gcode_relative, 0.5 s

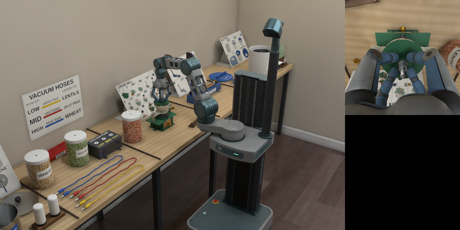R 19 -572 205, -1 0 -100, 71 -71 0, 31, tips 0 -24 157, 26 0 157, 0 26 157, -25 0 157. Base. Camera 1881 920 1280, -71 -54 -45, -60 80 -1

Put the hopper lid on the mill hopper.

G91 G1 X-0.6 Y-0.5 Z-10.0 A0.0 B0.0 C0.0 S17.0
